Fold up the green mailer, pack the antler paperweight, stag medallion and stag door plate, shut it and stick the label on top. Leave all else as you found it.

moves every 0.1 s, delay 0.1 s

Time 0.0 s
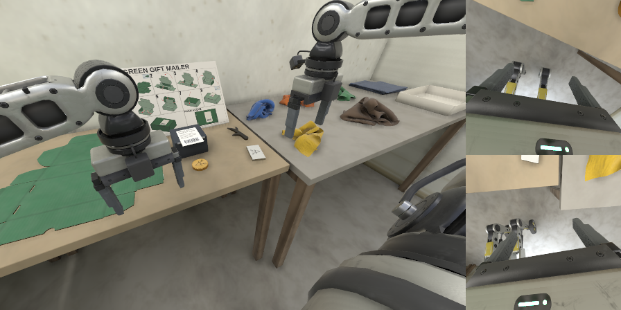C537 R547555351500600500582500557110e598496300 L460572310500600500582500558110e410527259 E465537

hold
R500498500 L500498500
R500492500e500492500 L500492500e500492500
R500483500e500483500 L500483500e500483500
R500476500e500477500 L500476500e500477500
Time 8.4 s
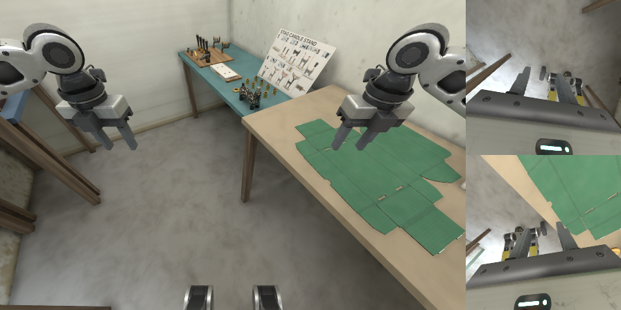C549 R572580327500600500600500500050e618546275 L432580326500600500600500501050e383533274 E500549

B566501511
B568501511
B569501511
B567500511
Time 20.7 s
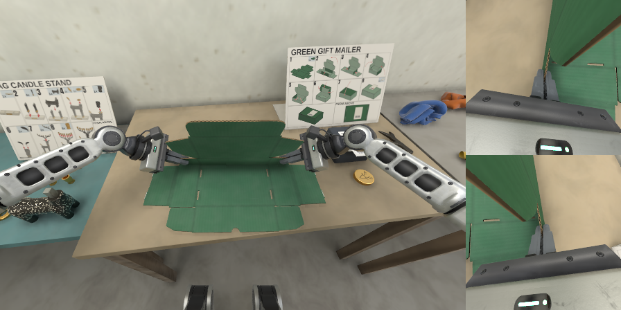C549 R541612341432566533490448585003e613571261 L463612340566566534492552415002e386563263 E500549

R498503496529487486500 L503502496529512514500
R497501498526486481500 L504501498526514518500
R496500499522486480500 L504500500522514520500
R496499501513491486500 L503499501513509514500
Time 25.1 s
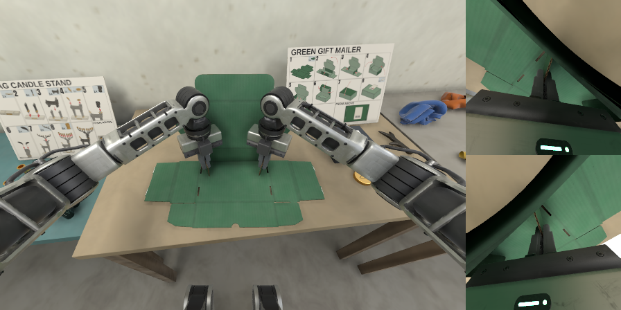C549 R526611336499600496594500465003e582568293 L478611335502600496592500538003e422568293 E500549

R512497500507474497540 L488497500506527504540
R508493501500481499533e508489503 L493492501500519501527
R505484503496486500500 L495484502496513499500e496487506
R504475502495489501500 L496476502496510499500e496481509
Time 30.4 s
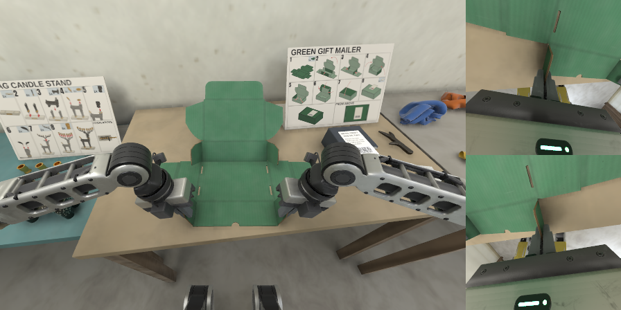C549 R534614298474597500597526501003e614563269 L472613297526597501597474501002e391565270 E500549

hold
R503501501496501514500 L497502500496500487500
R506500502492502527500 L494501501492498473500
R507500503490505532500 L492501502490495467500
R506499505489509530500 L493500504489491469500
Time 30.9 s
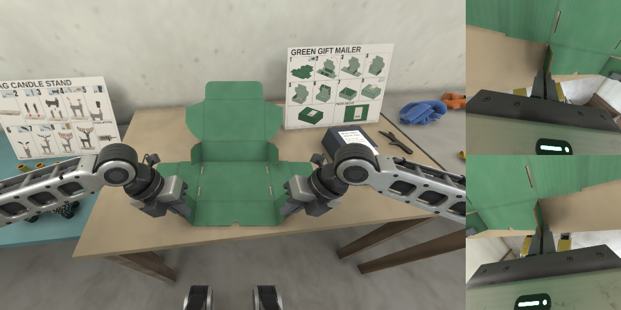C549 R536613299451587494587549497003e622558258 L470613298550587495587451505002e382560258 E500549

R506498507487515528500 L494499506487486472500
R505497509485520525500 L495497509486480476500
R504497510483525519500 L496497510484475481500
R504497511481528513500 L496497511481473487500e495494488
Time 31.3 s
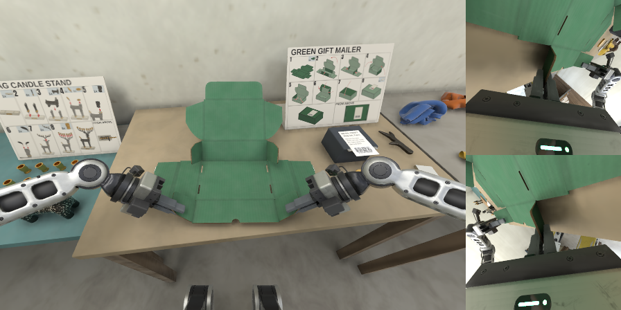C549 R539612302418557494555576465007e625558250 L467612301582557497554424536006e379559249 E500549

R504498510480529507500 L497498510479471492500e494490491
R503499510478529503500 L496499510478470496500
R503500508476528500500 L497500508476472500500
R502500508475527497500 L497500508475474503500
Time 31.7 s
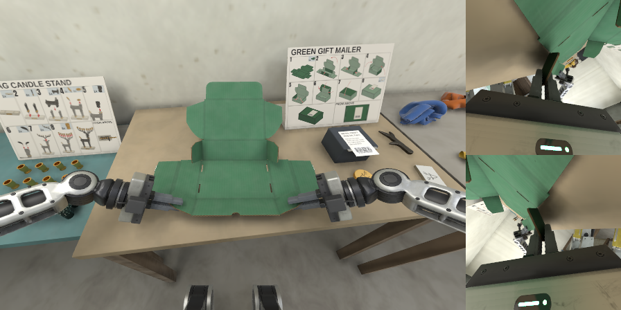C549 R540611305414551508532565431003e627555247 L466611304586551511529435570003e377555246 E500549

R501500507474524494500 L499501508474476506500
R501500507472521492500 L499501507472479508500
R501501507471519490500 L499501507471481510500
R500501507470517488500 L499501507470484512500
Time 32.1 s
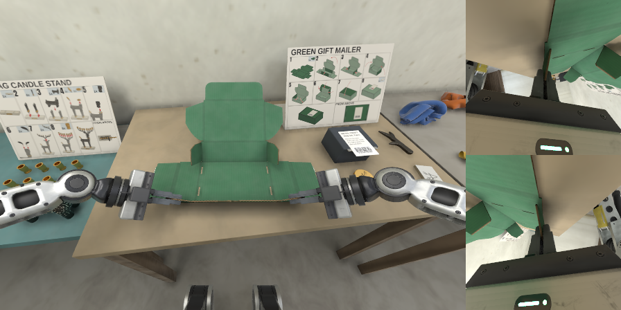C549 R541611308422562513509531405003e627551251 L465611307577562515506469595003e377552250 E500549

R500501508469511487500e489505531 L499502508469489512500
R500502510467505488500 L500503510468494512500
R500503511467501489500 L500504511467498511500
R500504510466500489500 L500504511466501511500
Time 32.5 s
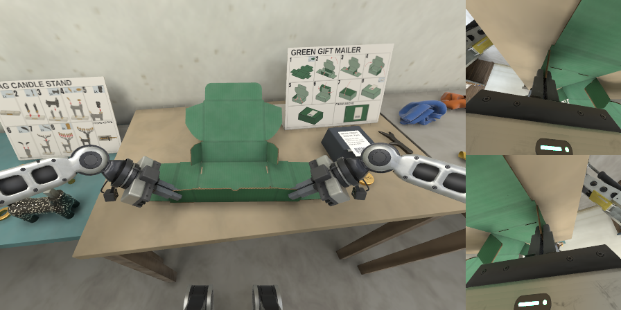C549 R541612312434574492496486401003e621555264 L464612311566575494493514599003e383557263 E500549

R499504508466500488500 L500504509466501511500
R499504507467501488500 L500504507467499512500
R499503505469504486500 L501503505470495514500
R498501503472507483500 L502501503472492517500
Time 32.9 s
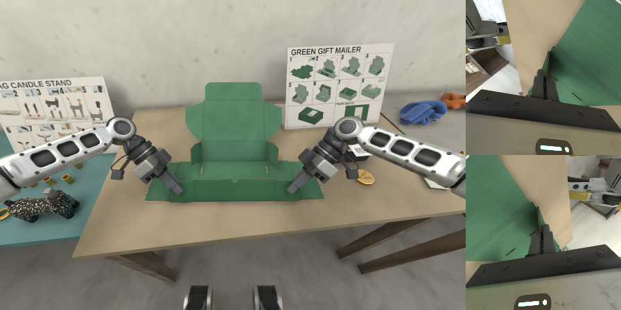C549 R541613316445570455485438423003e608560280 L464613315556570456483562577003e396561279 E500549

R497499501475510479500 L503499501475489520500
R496498499480510480500 L503499500480490520500
R498500498497498494500 L502500499498503506500e506495508
R501501497515483509500 L499502497516516491500
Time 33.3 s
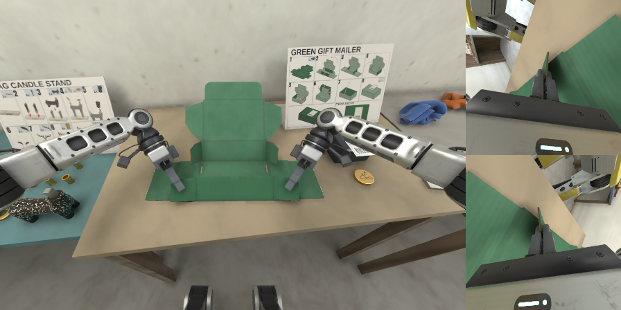C549 R541613316453568444463427442003e602559286 L464613315548568445462573557003e402560285 E500549

R502501495527477512500 L499501495527522488500
R501499493532479506500e522489484 L500499493532521494500
R500498491535482499500 L500498491535518501500
R500498490537485495500 L500498490537515506500
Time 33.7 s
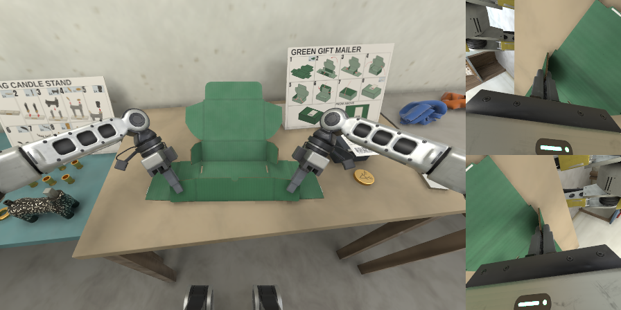C549 R542613315457581461488452413003e611556279 L463613314544581462486548587003e393557278 E500549

R500499490537487492500 L500500490537513508500
R500499492534486492500 L501499492534515508500
R498498501522476492500 L502499500522524508500
R496499510510465490500 L503499510510534510500
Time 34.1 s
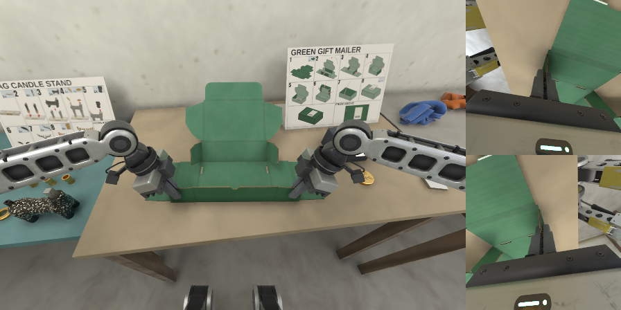C549 R543613311468595499505500400003e618552272 L463612310531595499503500600003e386553272 E500549

R494500516505460489500 L505500515504539511500e523498532
R492500515504460490500 L508500515504540511500
R490499513505461490500e476498529 L510499513505540510500
R488499512506461491500e476495527 L511499513506540509500
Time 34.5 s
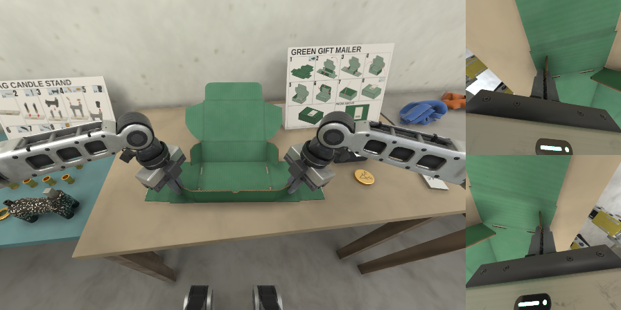C549 R541612317484598492558503419003e609552283 L464612316516599493556497583003e395552283 E500549

R487499511507460492500e477495524 L513499511506539508500
R486499510508460493500 L514500510507539507500
R485499509508461494500 L515501508508539506500
R485500507508461494500 L515502507508539506500
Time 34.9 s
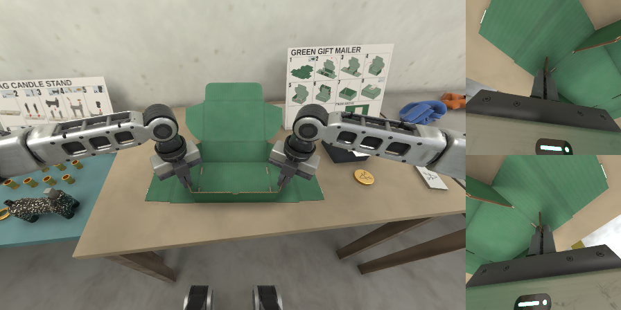C549 R535612321496600497596503471003e601551291 L470611320504600497595497532002e403551291 E500549

R484501505507460496500 L516503505507540504500
R484502503506460498500 L516503503505540503500e514495511
R484502501504460499500 L516504501503540502500e513494510
R484503499503459500500 L515504499502541500500
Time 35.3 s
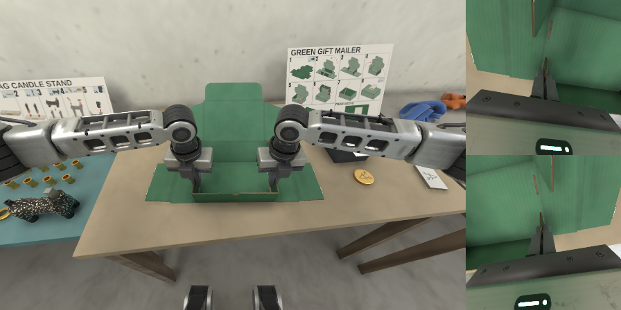C549 R528612321501600502596498527003e595550296 L477611320498600502597502475002e410549296 E500549

R485502496502458500500e493494506 L514504496502542499500
R487502493501458501500e494494505 L513503493501542499500
R489501491501458501500 L511502491501542499500
R492500490500463502500 L508502491500537499500
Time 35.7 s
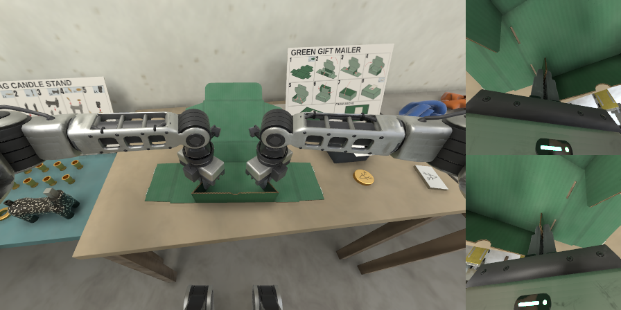C549 R523612318502600503571496571004e590548299 L483612318498600503573504431003e415548299 E500549

R500499498501490502500 L500500498501510498500
R508498507503521503500 L492499507503480497500
R513498511504536503500 L486499511504464496500
R515498511504539504500 L485499510504460496500e484502491
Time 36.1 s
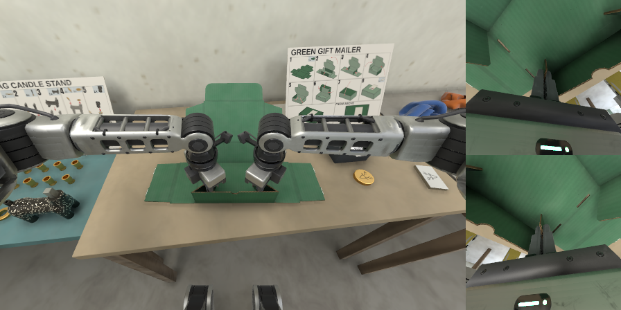C549 R523612318501600506572495570003e592549297 L483612318499600506573504432002e413549297 E500549

R517498509504540504500 L484499508504460496500
R516498506503538504540e515501490 L484498506503463496540
R510498503502524503540 L489499503502476498540
R504499502501508501533 L496500501501491499527
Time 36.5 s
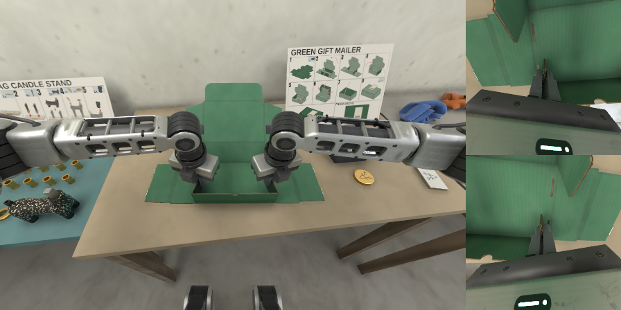C549 R529612321500600510598498521032e598550294 L476612321500600510598502481038e407550294 E500549

L500500500
hold
hold
R500498499501501500500 L499498500501499500500
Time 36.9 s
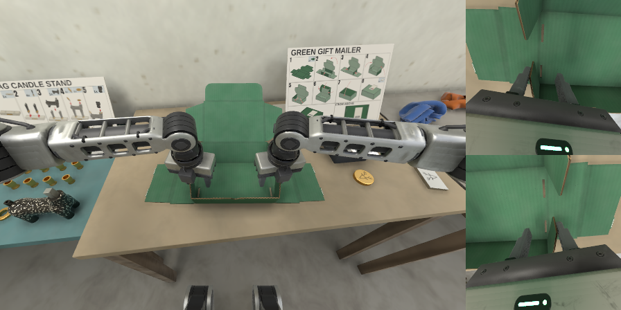C549 R529612321500599510598498519050e598550294 L476612320500599510599502484050e407550294 E500549

R504487497504510502500 L496488497504491499500
R508475495507517503500 L492475495507483498500
R512466494504513502500 L488465494504487498500
R517464497499505500500 L483464496499495499500
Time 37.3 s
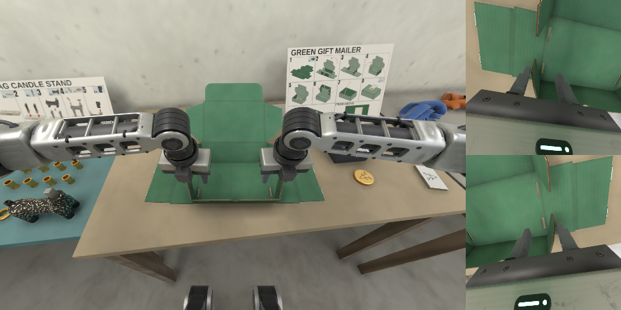C549 R533600319499599517600500501050e602547291 L472600319500599516600500501050e403547292 E500549

R530477503495501499500 L470478503495499500500
R543493508492500500500 L458494508492500501500
R549502512491500500500 L452502511491500501500
R549505513492500499460 L451505512492500501460
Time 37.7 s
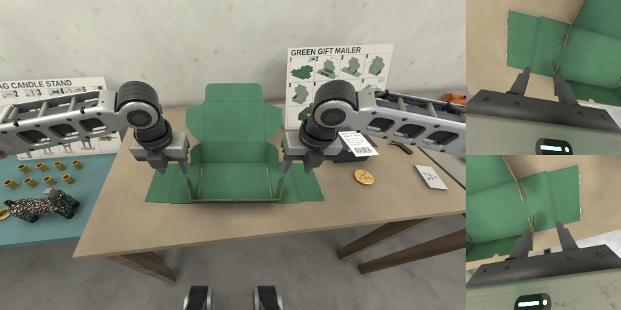C549 R549597322500600507600500501050e612542283 L457597321500600507600500502050e393543284 E500549

R548510513494500498460e515494484 L451510513494500502460e482494481
R547516513495500496465 L453515513495500503465
R545521514497500494500 L455521514497500505500
R540524513499500493500 L460524513499500506500
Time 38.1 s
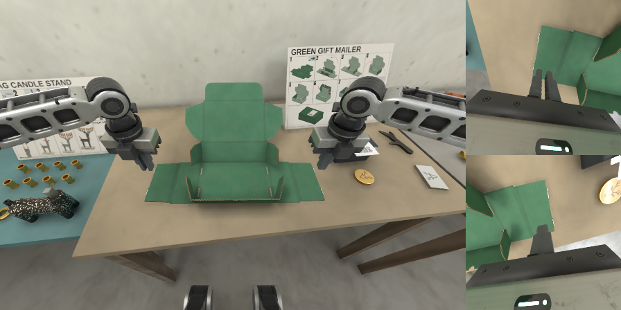C549 R568602328505600500600495501000e617541278 L437602327496600500600504501000e387541277 E500549

R525516508 L475516508500500505500
R509506503 L491506502
L499500500501500501500
hold
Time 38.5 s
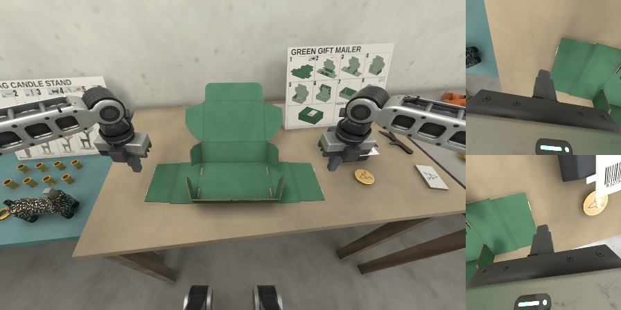C549 R575607330508600500600492501000e617542277 L430607328491600500600509501000e386542276 E500549

hold
hold
hold
R499516498 L501516498
R498531497 L502531497
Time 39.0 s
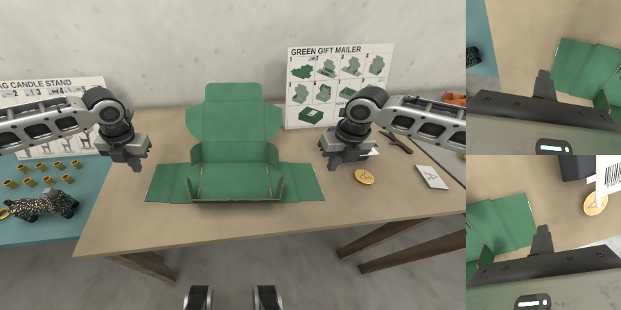C549 R575609330508600500600492501000e617543277 L430609328491600500600509501000e386543276 E500549

R498534497 L502534497
R498527499 L502527499
R498518499 L503518500
R497510500 L503511500
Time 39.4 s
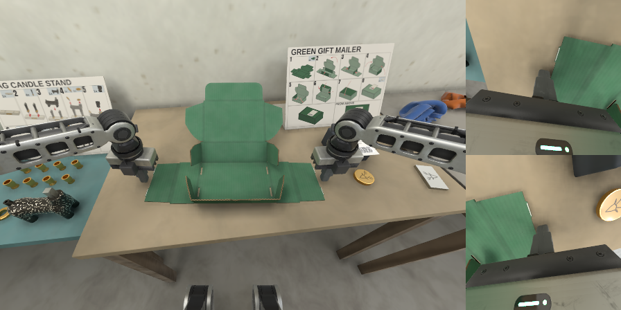C549 R574621329509600500600491501000e616548277 L431621328491600500600509501000e388548277 E500549

R494504501 L506504500
R491501500 L509501500
R491499500 L509499500
R495497500 L505497500500500499500e501495503
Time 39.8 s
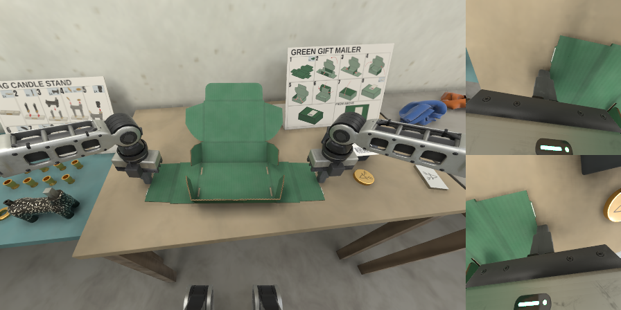C549 R572621329510600500600490501000e614548278 L433621328490600500599510502000e389549278 E500549

R495490500500499503500 L504490500500501497500e497493499
R495483500500499506500 L505483500500501494500e495493496
R492476500500499509500 L508476500500500491500
R490470500500500511500 L510470500500500488500
